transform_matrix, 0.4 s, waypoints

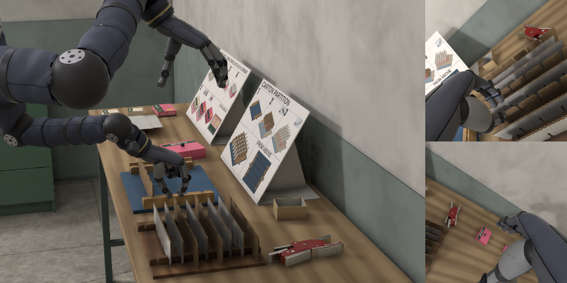R 558 -69 463, 0 0 -100, 100 0 0, 96, tips 15 -12 123, 21 106 124, 4 106 125, -13 107 122, -28 104 102. L 520 212 110, 15 3 -99, -97 -17 -16, 12, tips 15 -33 124, 24 -61 126, 7 -60 125, -10 -40 66, -22 -39 59. Base. Camera 509 -1454 789, 6 95 -31, 100 -7 -1
right matrix: 0.000 1.000 0.000 0.558 1.000 0.000 -0.001 -0.069 -0.001 0.000 -1.000 0.463; gripper: 0.096; thumb: 0.015 -0.012 0.123; index: 0.021 0.106 0.124; middle: 0.004 0.106 0.125; ring: -0.013 0.107 0.122; little: -0.028 0.104 0.102
left matrix: 0.174 -0.973 0.152 0.520 -0.985 -0.171 0.030 0.212 -0.003 -0.155 -0.988 0.110; gripper: 0.012; thumb: 0.015 -0.033 0.124; index: 0.024 -0.061 0.126; middle: 0.007 -0.060 0.125; ring: -0.010 -0.040 0.066; little: -0.022 -0.039 0.059
base: 0.000 0.000 0.000

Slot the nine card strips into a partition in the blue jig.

right matrix: 0.000 1.000 0.000 0.558 1.000 0.000 0.000 -0.068 0.000 0.000 -1.000 0.463
left matrix: 0.166 -0.972 0.168 0.543 -0.986 -0.164 0.028 0.131 0.000 -0.170 -0.985 0.096; thumb: 0.015 -0.034 0.125; index: 0.024 -0.060 0.126; ring: -0.010 -0.040 0.065; little: -0.021 -0.039 0.059
